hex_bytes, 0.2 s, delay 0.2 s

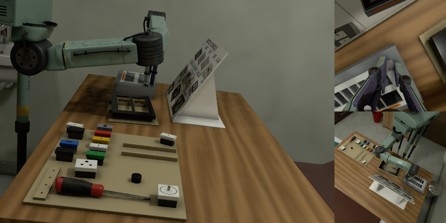R -24 385 1655, 0 100 0, -45 1 -89, 15. Base. Camera 454, 4 29 96, 99 -14 0

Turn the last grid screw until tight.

7F87DD7FE7FC7FC2F5E0E800800800
